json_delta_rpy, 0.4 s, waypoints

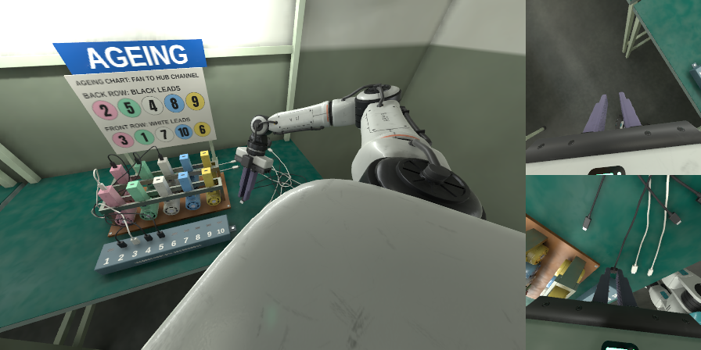R 395 -402 73, 6 42 -91, -99 12 0, 15. L 385 354 285, 24 11 -97, 42 -91 0, 28. Base. Head -59 42. Camera 114 -72 562, 39 -63 -67, -85 -52 0

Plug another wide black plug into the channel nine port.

{"right": {"position": {"x": 1.8, "y": 78.6, "z": 17.5}, "rotation": {"roll": -25.5, "pitch": 3.3, "yaw": 22.7}, "grip": 0.00}, "left": {"position": {"x": -0.1, "y": 0.1, "z": -0.1}, "rotation": {"roll": -0.1, "pitch": 0.0, "yaw": 0.0}}, "head": {"pan": 0.1, "tilt": 0.0}}
